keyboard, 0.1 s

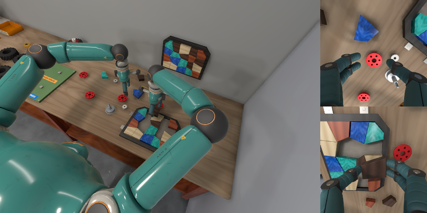R 20 641 435, 1 100 -4, 35 3 93, 48, tips 0 -32 145, 12 32 147, -12 33 146. L -141 646 571, 1 100 0, 12 0 -99, 54, tips 0 36 146, 12 -35 146, -12 -36 147. Base. Camera 1610, 6 81 58, 100 -7 0

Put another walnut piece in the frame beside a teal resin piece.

R> a9 f9 w3 e1 x15 L> w1
